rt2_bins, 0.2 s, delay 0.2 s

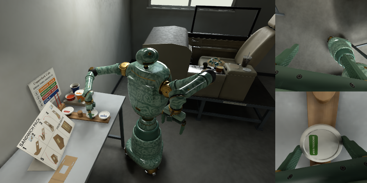R 448 -286 66, 0 1 -100, -66 -76 -1, 100. L 353 448 372, 0 0 -100, 0 -100 0, 110. Base. Camera 955 739 1072, -60 -55 -58, -68 73 1

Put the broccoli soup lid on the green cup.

0 127 127 145 128 128 128 30 128 128 128 128 128 128 0 128 128 128
